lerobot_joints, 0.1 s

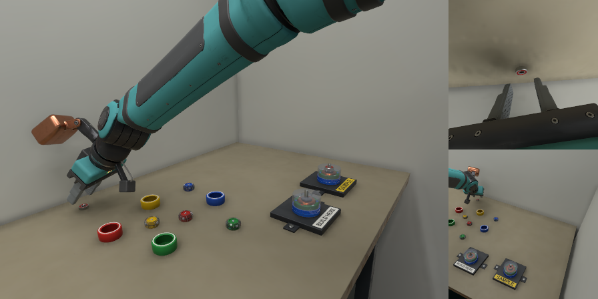R joints 9 10 108 31 24 -43, 857 -82 37, 67 10 -73, -16 99 0, 39. Base. Camera 288 268 300, 46 -84 -28, -88 -46 -4
{"j1.pos": 9.3, "j2.pos": 9.7, "j3.pos": 107.9, "j4.pos": 31.4, "j5.pos": 24.0, "j6.pos": -42.8, "grip.pos": 35, "forward.pos": 0.0, "left.pos": 0.0, "turn_left.pos": 0.0}

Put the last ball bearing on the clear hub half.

{"j1.pos": 9.2, "j2.pos": 10.2, "j3.pos": 109.1, "j4.pos": 34.1, "j5.pos": 22.4, "j6.pos": -46.2, "grip.pos": 35, "forward.pos": 0.1, "left.pos": 0.0, "turn_left.pos": 0.0}
